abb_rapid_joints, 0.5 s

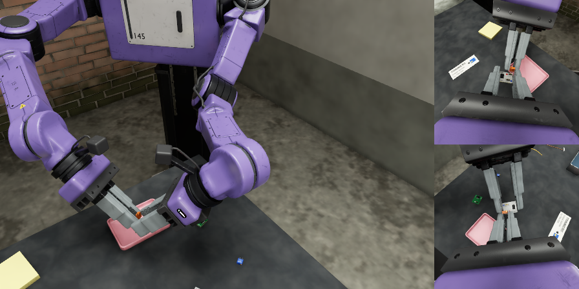R joints 88 6 80 50 116 54 -83, 648 108 88, 13 71 -69, 98 0 20, 9. L joints 55 -13 -148 62 -36 141 -154, 657 141 96, 14 -76 -63, -98 0 -21, 29. Torso joints 702. Camera 1002 345 577, -76 -16 -63, -20 98 -1
T_ROB_R: MoveAbsJ [87.9,5.9,80.2,49.8,116.4,54.1,-82.7], vmax, fine, tool0;
T_ROB_R: g_MoveTo 8.8;
T_ROB_L: MoveAbsJ [54.9,-13.3,-147.8,62.4,-35.9,141.0,-153.9], vmax, fine, tool0;
T_ROB_L: g_MoveTo 29.4;
Set_torso [702.2];

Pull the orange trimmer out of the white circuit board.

T_ROB_R: MoveAbsJ [90.5,12.0,78.2,59.5,115.2,51.6,-73.5], vmax, fine, tool0;
T_ROB_R: g_MoveTo 0.0;
T_ROB_L: MoveAbsJ [56.2,-11.4,-142.5,57.8,-34.3,139.3,-152.5], vmax, fine, tool0;
T_ROB_L: g_MoveTo 19.6;
